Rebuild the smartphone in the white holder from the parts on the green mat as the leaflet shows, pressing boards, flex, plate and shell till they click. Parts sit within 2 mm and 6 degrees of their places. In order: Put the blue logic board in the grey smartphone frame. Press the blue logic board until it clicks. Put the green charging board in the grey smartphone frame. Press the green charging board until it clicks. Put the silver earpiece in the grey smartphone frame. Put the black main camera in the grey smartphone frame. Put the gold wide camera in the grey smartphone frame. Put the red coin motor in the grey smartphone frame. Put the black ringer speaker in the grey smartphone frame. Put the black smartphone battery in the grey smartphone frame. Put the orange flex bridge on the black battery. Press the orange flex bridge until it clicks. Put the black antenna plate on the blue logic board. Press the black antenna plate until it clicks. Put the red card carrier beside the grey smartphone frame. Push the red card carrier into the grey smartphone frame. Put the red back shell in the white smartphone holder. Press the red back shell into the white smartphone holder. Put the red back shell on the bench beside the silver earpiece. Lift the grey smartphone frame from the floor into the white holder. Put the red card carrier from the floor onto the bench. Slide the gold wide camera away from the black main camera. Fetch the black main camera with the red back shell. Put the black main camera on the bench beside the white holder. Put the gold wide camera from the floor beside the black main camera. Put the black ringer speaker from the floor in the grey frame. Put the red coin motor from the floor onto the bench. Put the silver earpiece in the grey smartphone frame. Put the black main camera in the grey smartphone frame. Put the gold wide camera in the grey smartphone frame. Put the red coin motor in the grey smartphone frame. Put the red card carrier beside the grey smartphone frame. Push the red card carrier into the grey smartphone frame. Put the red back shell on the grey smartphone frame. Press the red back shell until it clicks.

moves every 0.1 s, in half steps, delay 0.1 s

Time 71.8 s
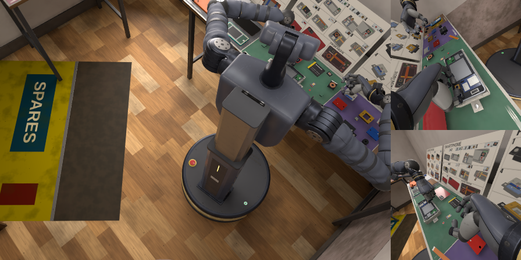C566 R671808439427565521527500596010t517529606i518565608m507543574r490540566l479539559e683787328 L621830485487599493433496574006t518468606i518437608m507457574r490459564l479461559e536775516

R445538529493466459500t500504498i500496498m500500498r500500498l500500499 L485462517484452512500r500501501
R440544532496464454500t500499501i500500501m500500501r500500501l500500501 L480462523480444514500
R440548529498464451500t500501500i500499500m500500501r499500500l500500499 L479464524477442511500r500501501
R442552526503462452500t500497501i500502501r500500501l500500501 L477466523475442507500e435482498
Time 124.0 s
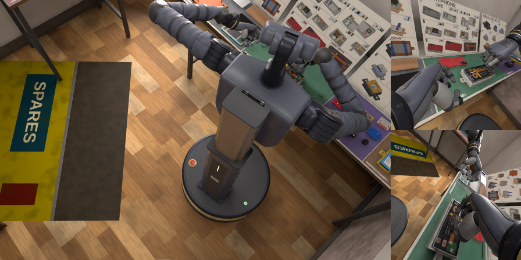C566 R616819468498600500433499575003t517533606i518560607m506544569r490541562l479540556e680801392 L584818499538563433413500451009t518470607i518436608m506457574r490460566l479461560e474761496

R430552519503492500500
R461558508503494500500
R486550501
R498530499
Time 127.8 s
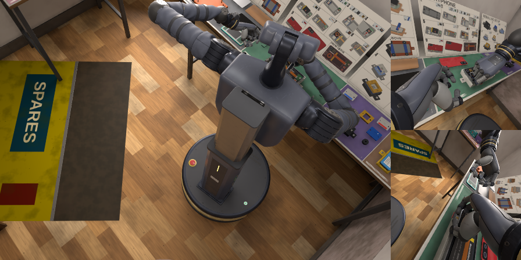C566 R606831474500600501429499571006t517532606i518561608m506544569r490541562l479540556e672807398 L584818499538563433413500451009t518470607i518436608m506457574r490460566l479461560e474761496

Rt500494501i499505500m500500502r500500502l500500502
Rm500500504
Rt500497500m500500504
Rt499498499m500500503r500500502l500500501
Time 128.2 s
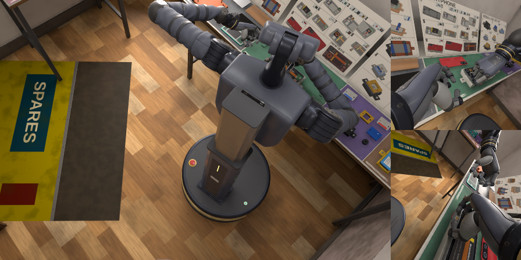C566 R606831474500600501429499571014t518526607i517566608m506544572r490541563l479540557e672807398 L584818499538563433413500451009t518470607i518436608m506457574r490460566l479461560e474761496

Rt499499499l500499501
Rr500500502
Rt499500500l500499501
R501500498
R499494492501500493500t499501500l500500501
R498490485500500482500
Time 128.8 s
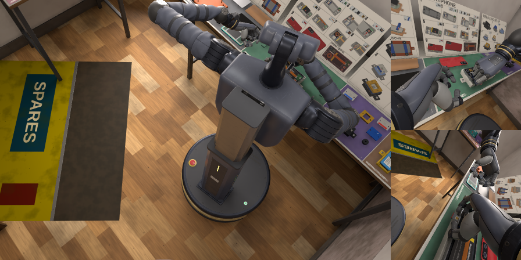C566 R607831474500600501429499571015t517525606i517567608m506544574r490541566l479539559e672807398 L584818499538563433413500451009t518470607i518436608m506457574r490460566l479461560e474761496

R496492478498500472500t500502500
R497498473498500466500
R499506477500500470500
R502510486499500477500
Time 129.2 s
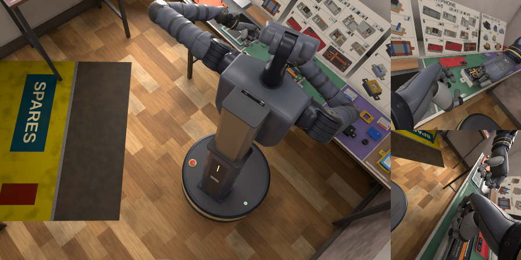C566 R607830469521598501431514571013t517527606i517567608m506544574r490541566l478539560e671804402 L584818499538563433413500451009t518470607i518436608m506457574r490460566l479461560e474761496

R508506497499500489500
R513500509501500496500
R516498512
R518498513
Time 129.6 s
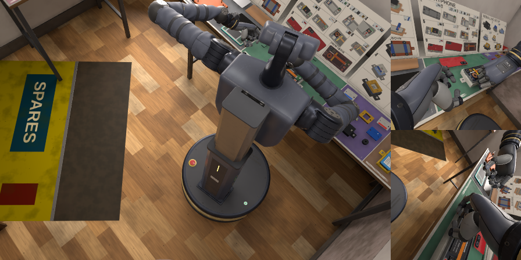C566 R609831469529596501432520571013t517527606i518566607m506544574r490541566l478539560e671803405 L584818499538563433413500451009t518470607i518436608m506457574r490460566l479461560e474761496

R514500512
R511500509
R506500505
hold
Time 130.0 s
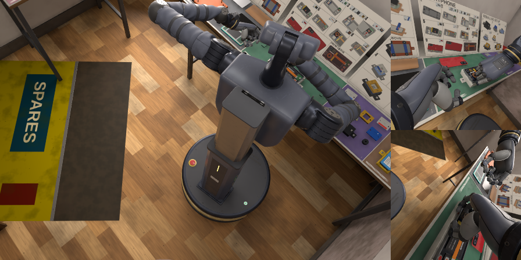C566 R611831471528596501432520571013t517527606i517566607m506544574r490541566l478539560e672802405 L584818499538563433413500451009t518470607i518436608m506457574r490460566l479461560e474761496

hold
hold
R498498499t499491501i498510500
R495494496t497482507i497522508
R497476497499504502500t499482513i497534516
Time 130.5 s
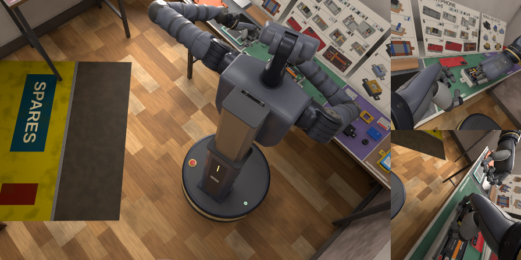C566 R611831471529596501432520571020t516522607i517571608m506544574r490541566l478539560e672802405 L584818499538563433413500451009t518470607i518436608m506457574r490460566l479461560e474761496

R502460504499510502500t499478516i499529514
R517470523499530504500t502486511i501518508
R528484546499548510500t501491504
R538490563504560511500t500498500i498513497
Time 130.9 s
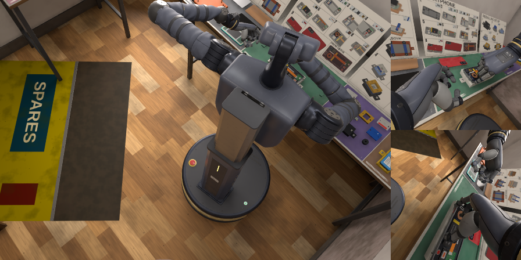C566 R611824471525597496441519579053t516498624i523589628m506544574r490541566l478539560e672800407 L584817499538563433413501451009t518470607i518436608m506457574r490460566l479461560e474761496

R550494573506568508500t499499500i491518496
R562496584509572508500i483525494
R572502585509574505500i467522495
R548506561508568509500i483499499
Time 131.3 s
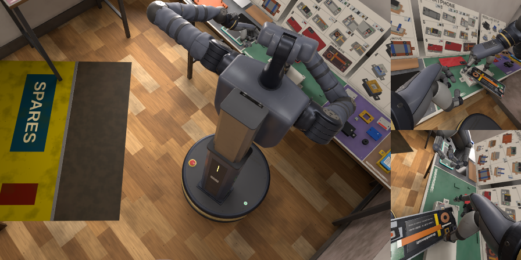C566 R619823484513599489478513597063t515497625i522606624m506544574r490541566l478539560e668802410 L583818499539563433413501451009t518470607i518436608m506457574r490460566l479461560e473761495

R533498548510566506500i497491502
R528496544510564506500i502491503
R531500549510562506500
R534504552512560505500i501498500
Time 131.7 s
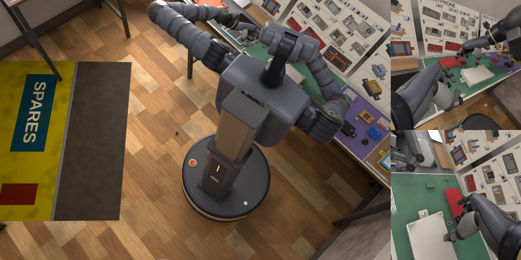C566 R626823495502600492524508597059t515497625i515599625m506544574r490541566l478539560e663803413 L583817499539563433413501451009t518470607i518436608m506457574r490460566l479461560e474761496

R534506549513560503500
R531508543513560503500
R527512539511556502500e469496526
R519522530510546501500e483490520
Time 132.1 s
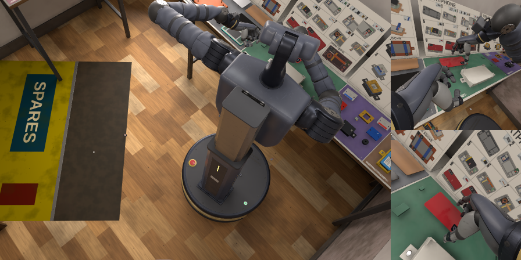C566 R633825505497600500563502578059t515497625i515597625m506544574r490541566l478539560e656804418 L584818499538563433413500451009t518470607i518436608m506457574r490460566l479461560e474761496

R511528518507532498500e495490512
R505518507504516498500e500494506
R502506501
hold
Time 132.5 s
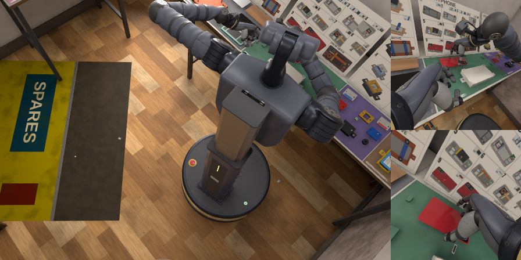C566 R635829509498600505577499564059t515497625i515597625m506544574r490541566l478539560e654803421 L584818499538563433413500451009t518470607i518436608m506457574r490460566l479461560e474761496

hold
hold
Rt500499500i500501500
Rt500496500i500504500
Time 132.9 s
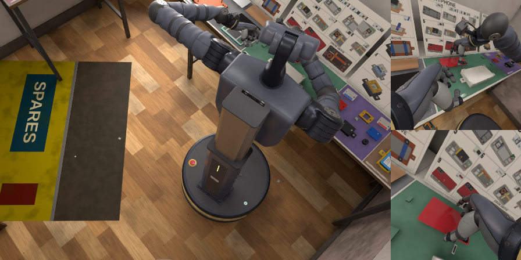C566 R635829509498600505577499564059t515496625i515597625m506544574r490541566l478539560e654803421 L584818499538563433413500451009t518470607i518436608m506457574r490460566l479461560e474761496

Rt500494499i500506499
Rt500493499i500506499
Ri500504499
hold
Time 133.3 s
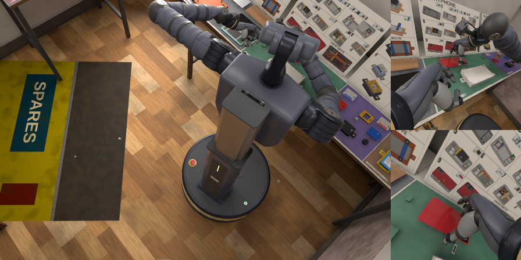C566 R635829509498600505577499564069t515490623i515605624m506544574r490541566l478539560e654803421 L584818499538563433413500451009t518470607i518436608m506457574r490460566l479461560e474761496

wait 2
Rt500508501i500496501
hold
Ri500496501
Rt500504501i500495501
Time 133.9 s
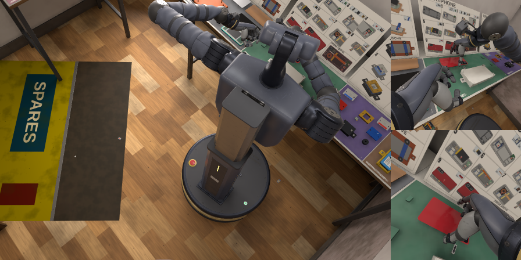C566 R635829509498600505577499564063t515494624i515602625m506544574r490541566l478539560e654803421 L584818499538563433413500451009t518470607i518436608m506457574r490460566l479461560e474761496

Rt500501501
R500512500
R500524500499502502500
R500526500
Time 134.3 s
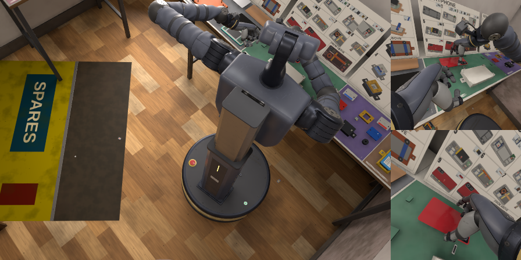C566 R635830509498600505577499564059t515497625i515597626m506544574r490541566l478539560e654803421 L584818499538563433413500451009t518470607i518436608m506457574r490460566l479461560e474761496

R500520500
R500512500
hold
Rt500503501i500496501
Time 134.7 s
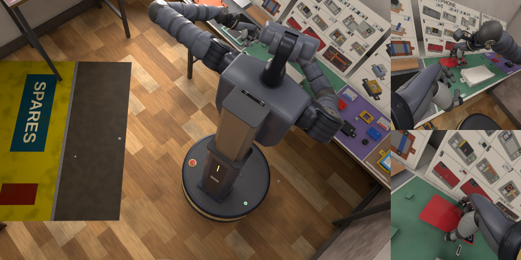C566 R635834509497600505578499563059t515497625i515597626m506544574r490541566l478539560e653804420 L584818499538563433413500451009t518470607i518436608m506457574r490460566l479461560e474761496

Rt500509501i500490501m500500497r500500497l500500498
Rt500514502i500485502l501500497
Rt500512501i500489501m500500497
R501502498t500505500i500497500m500500497r499500497l501501497
